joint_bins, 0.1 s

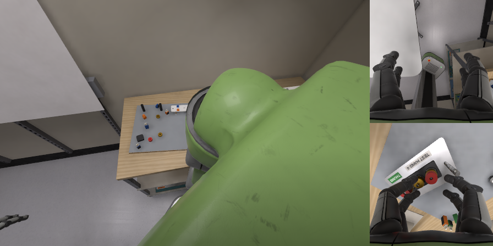R joints 75 -6 40 80 118 150 55, 184 -586 84, 0 0 -100, 98 -22 0, 52, tips 19 -34 147, 18 34 147, -18 34 147, -18 -34 147. L joints 16 -2 73 48 107 163 -148, 515 322 202, 0 0 -100, 52 -85 0, 126, tips 18 74 147, 18 -74 147, -18 -74 147, -18 74 147. Torso joints 807. Base. Head -56 55. Camera 73 -61 782, 32 -47 -82, -83 -56 0

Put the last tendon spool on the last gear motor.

126 124 139 125 119 137 122 106 128 128 128 128 128 128 128 128 128 128 128 128 128 128 128 128 128 128 128 255 128 128 128 128 128 128 128 128 128 128 128 128 128 128 128 128 128 128
